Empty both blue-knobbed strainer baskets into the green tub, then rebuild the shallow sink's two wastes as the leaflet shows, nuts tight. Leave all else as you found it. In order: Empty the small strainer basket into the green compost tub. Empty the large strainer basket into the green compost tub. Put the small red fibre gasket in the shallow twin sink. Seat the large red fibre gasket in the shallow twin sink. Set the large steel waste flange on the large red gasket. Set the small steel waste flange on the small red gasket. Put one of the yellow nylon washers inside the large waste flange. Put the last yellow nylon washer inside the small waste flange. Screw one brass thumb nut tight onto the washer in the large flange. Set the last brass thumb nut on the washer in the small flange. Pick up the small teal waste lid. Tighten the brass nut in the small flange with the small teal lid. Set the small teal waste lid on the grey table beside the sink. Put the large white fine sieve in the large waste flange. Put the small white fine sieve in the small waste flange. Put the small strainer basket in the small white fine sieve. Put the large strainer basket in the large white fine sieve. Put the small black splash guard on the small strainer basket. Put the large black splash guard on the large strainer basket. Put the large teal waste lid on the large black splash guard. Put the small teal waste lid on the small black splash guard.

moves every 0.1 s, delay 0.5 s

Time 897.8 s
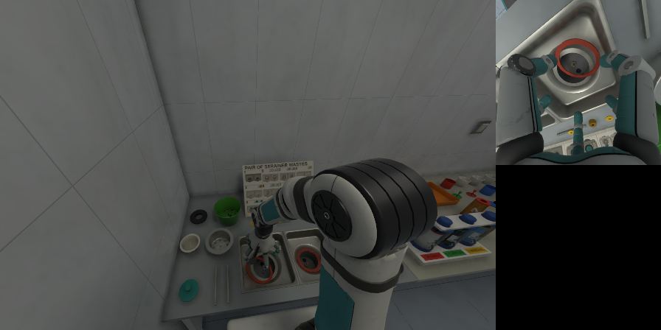C534 R514680343500600500479500598106t500438647i559481647m534548647r464550647l446482646e535537284

Rt500505500i495502500m497496500r503496500l505502500
Rt500505500i495501500m497496500r503496500l505501500
Rt500505500i495501500m497496500r503496500l505501500
Rt500505500i495502500m497496500r503496500l505501500
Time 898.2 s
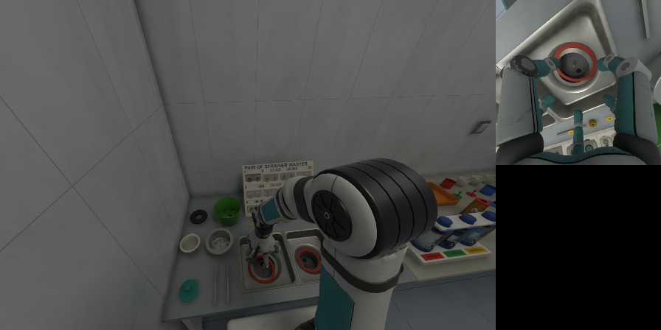C535 R514680343500600500479500598097t500441647i554482647m532544647r467546647l450484646e535537284

Rt500505500i495502500m497496500r503496500l505502500
Rt500505500i495502500m497496500r503496500l505502500
Rt500505500i495502500m497496500r503496500l505502500
Rt500505500i495502500m497496500r503496500l505502500
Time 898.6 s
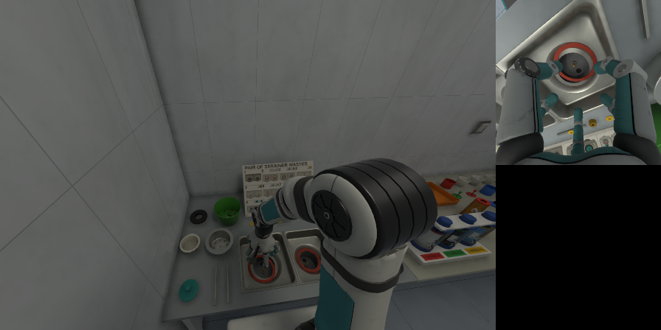C535 R514680343500600500479500598084t500448647i547485647m528539647r470541647l457486647e535537284

Rt500505500i495502500m497496500r503496500l505502500
Rt500505500i495501500m497496500r503496500l505502500
Rt500505500i495501500m497496500r503496500l505501500
Rt500505500i495501500m497496500r503496500l505501500
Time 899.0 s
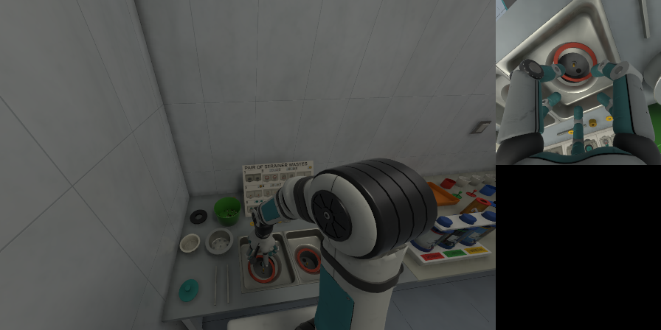C535 R514680343500600500479500598072t500455647i542487647m524534647r473536647l463488647e535537284

Rt500505500i495502500m497496500r503496500l505501500
Rt500505500i495502500m497496500r503496500l505502500
Rt500505500i495502500m497496500r503496500l505502500
Rt500505500i495502500m497495500r503496500l505502500
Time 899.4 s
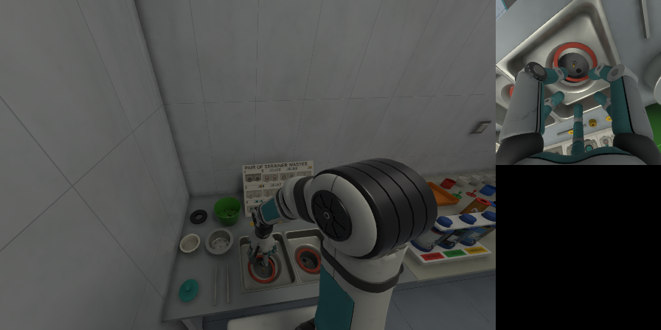C535 R514680343500600500479500598060t500461647i536489647m521529647r477532647l468490647e535537284

Rt500505500i495502500m497495500r503496500l505502500
Rt500505500i495502500m497495500r503496500l505502500
Rt500505500i495502500m496495500r503496500l505502500
Rt500505500i494501500m496495500r503496500l505502500
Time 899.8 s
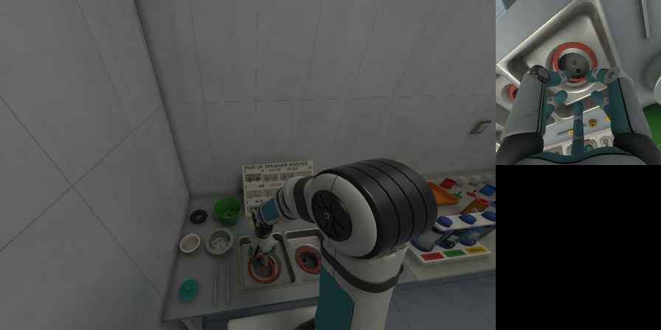C535 R514680343500600500479500598050t500467647i531490647m518525647r480528647l473491647e535537284

Rt500505500i494501500m496495500r503496500l505502500
Rt500505500i494502500m496495500r503495500l506502500
Rt500505500i494502499m496495499r503495499l506502499
Rt500505500i494502499m496495499r504495499l506502499
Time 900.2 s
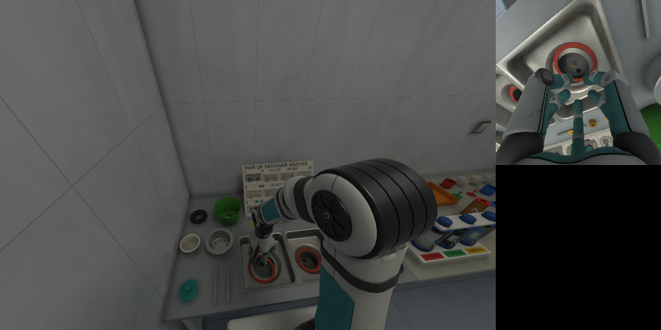C535 R514680343500600500479500598036t500474647i525492647m514519647r484522647l480493647e535537284

Rt500505500i494502500m496495500r504496500l506502500
Rt500505500m497496500r503497500l505501500
Rt500505500i495502500m497495500r503496500l506502502
Rt500505500i494502500m496494502r503495500l506501502
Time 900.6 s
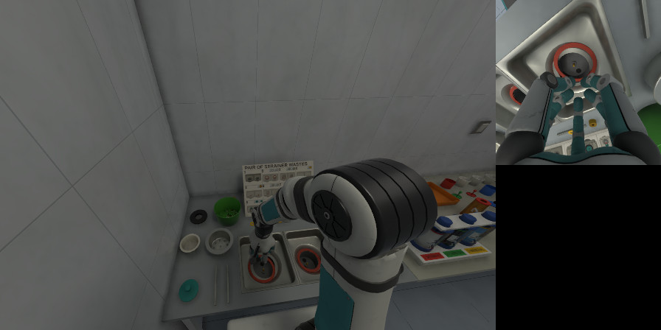C535 R514680343500600500479500598024t500480647i518494647m510514647r487518647l485496647e535537284

Rt500506499i493503501m496494501
R501500500t500502499i494502501m498496500r502497499l502500499
R502504500500499500500t500498498i503499497m504504495r500500498l493497496
R503509500500497500500t500495498i509498497m508510498r498503498l486495499
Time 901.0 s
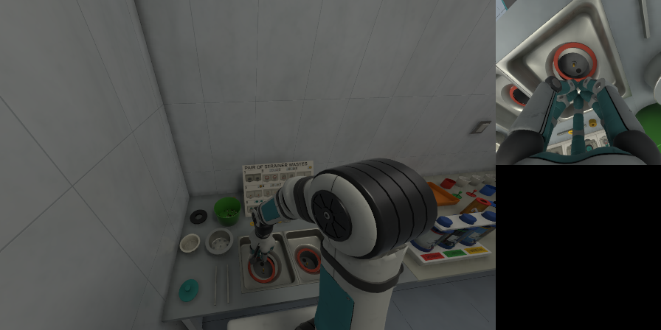C535 R514680343500600500479500598011t500486647i512496647m506509647r491513647l492498647e535537284

R505517500500495500500t500492499i512497498m509511497r496506499l485495497
R506527501500493500500t500490500i512497499m509511498r494508500l485495498
R508535502500491500500t500489500i511497499m507510498r493510500l488496498
R509539502501489500500t500489500i511497499m507509499r493510500l489496500
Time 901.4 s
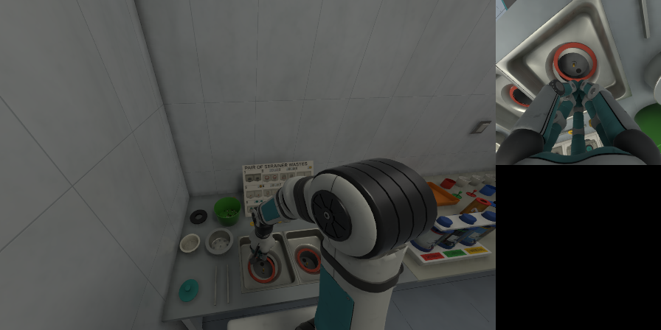C534 R514680343500600500479500598008t500487648i510496651m504507651r492511648l494498650e535537284

R507535501501491500500t500489500i512496500m507510500r493510500l488496500
R505529501500494500500t500489500i512496500m507510500r493510500l488496500
R503523500500497501500t500489500i512496500m507510500r493510500l488496500
R502521499t500490500i510497500m507509500r493509500l490497500
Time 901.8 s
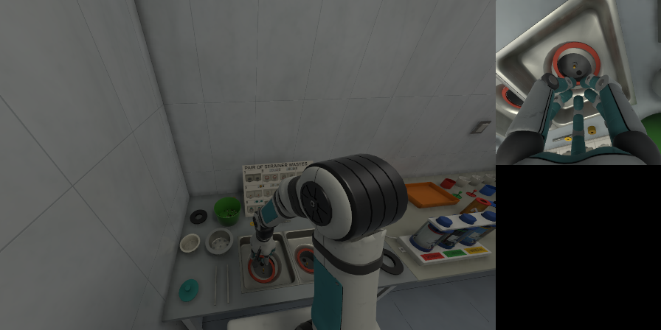C534 R516688344500600500472500596025t500479647i519493648m512517648r488516647l481494647e533540292

R502519499501499500500
R501518499
R501513500m501501500r499501500
R502507501
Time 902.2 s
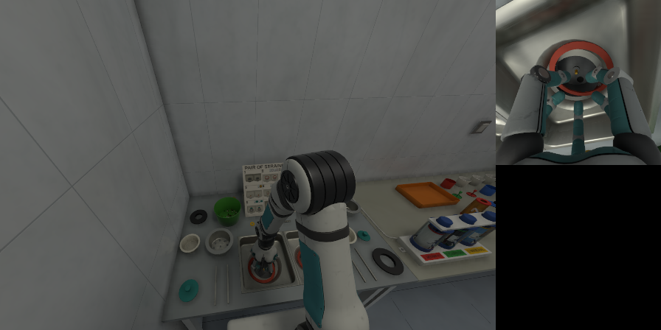C535 R518704345500600500459501591053t500465647i533490647m520528646r480528647l467489646e529547307

R503503501i503499500
R504503502l497500501
R504502502i502499500
R504502502r496503502l494499502
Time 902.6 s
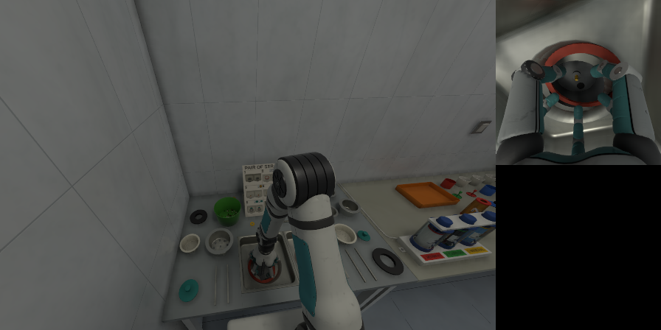C535 R519713345500600500458500591073t500455647i542487647m526536646r474536647l458486646e527553315

Rm500502501r495505502l493499502
Ri499500500r494505502l491499502
Rr493506503l489498503
Rm501503500r493507502l488498503
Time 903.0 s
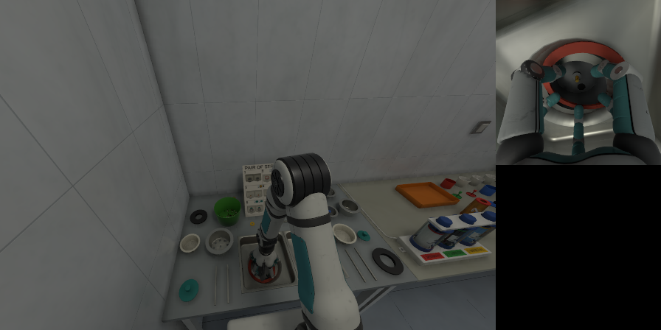C534 R519715346500600501458499591071t500455647i543486647m526535646r477534645l461487645e527555317

Rl487497503
R502502501r492508502l486497503
Rm502503501l485497503
Rr493508502l484496503
